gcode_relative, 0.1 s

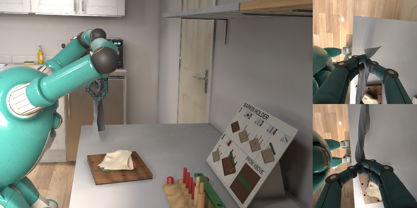R 344 -3 240, 0 16 -99, 100 0 0, 0, tips 0 -15 144, 12 -2 145, -12 -2 146. L 346 168 271, -1 16 -99, 100 1 -1, 0, tips 0 7 146, 12 -3 147, -12 -3 148. Base. Camera 305 -1546 559, 19 96 -22, 98 -18 3

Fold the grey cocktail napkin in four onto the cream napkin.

G4 P0
